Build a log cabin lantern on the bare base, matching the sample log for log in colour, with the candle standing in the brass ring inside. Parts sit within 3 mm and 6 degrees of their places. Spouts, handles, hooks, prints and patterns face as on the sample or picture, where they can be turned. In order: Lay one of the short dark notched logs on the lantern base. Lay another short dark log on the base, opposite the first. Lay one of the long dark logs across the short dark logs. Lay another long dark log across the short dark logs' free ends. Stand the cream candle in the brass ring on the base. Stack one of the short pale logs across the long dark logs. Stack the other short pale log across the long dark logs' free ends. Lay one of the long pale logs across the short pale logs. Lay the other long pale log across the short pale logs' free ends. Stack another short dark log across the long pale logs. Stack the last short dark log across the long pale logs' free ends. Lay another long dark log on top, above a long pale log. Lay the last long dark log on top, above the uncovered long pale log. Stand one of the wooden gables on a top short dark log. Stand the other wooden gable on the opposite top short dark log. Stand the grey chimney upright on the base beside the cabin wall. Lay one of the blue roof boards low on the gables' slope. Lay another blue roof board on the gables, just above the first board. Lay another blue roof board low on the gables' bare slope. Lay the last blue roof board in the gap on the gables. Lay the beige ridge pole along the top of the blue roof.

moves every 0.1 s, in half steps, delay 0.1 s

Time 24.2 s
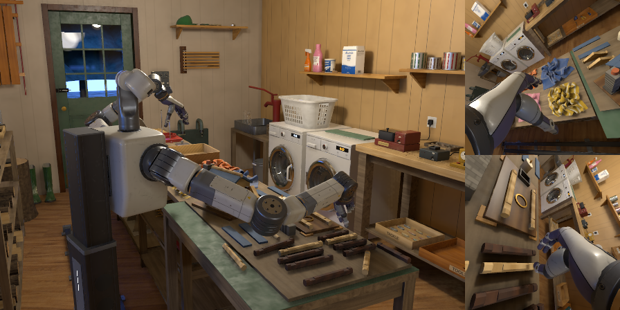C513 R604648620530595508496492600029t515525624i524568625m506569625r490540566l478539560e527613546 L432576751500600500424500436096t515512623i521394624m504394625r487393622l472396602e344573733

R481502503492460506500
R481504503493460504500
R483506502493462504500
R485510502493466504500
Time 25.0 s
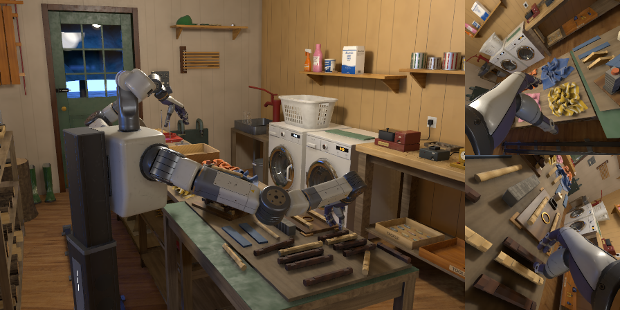C513 R597652621520597511454500589029t515525624i524568625m506569625r490540566l478539560e531610559 L432576751500600500424500436096t515512623i521394624m504394625r487393622l472396602e344573733

R501502498500500500500
hold
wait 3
R497514503
R494528507498498499500
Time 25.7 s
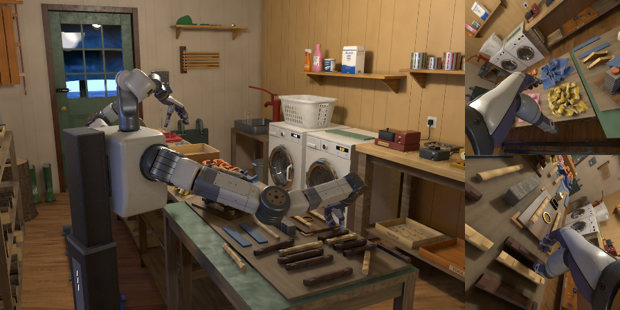C513 R597652621520597511454500589029t515525624i524568625m506569625r490540566l478539560e531610559 L432576751500600500424500436096t515512623i521394624m504394625r487393622l472396602e344573733

R494532507
R499528504
R500522500
R500514500
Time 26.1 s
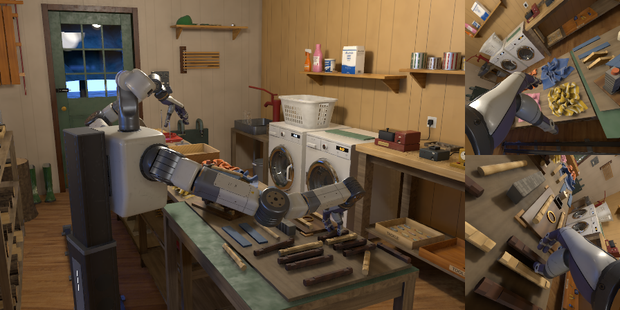C513 R597658622520597510453501588029t515525624i524568625m506569625r490540566l478539560e530612560 L432576751500600500424500436096t515512623i521394624m504394625r487393622l472396602e344573733

R500506500
hold
hold
R500500500t500505500i500496500m500496500
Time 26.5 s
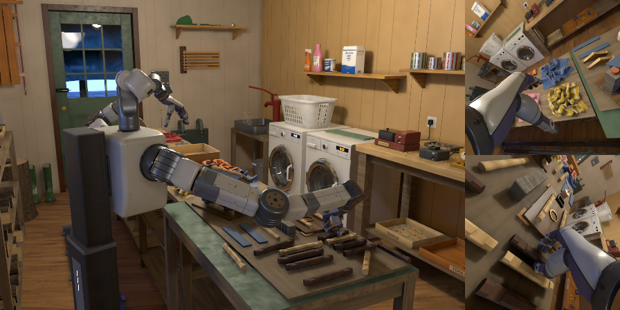C513 R597660622520597510453500588029t515525624i524568625m506569625r490540566l478539560e530613561 L432576751500600500424500436096t515512623i521394624m504394625r487393622l472396602e344573733

hold
Rm500496500
Rt500504500i500496500m500496500
Rt500504500m500496500
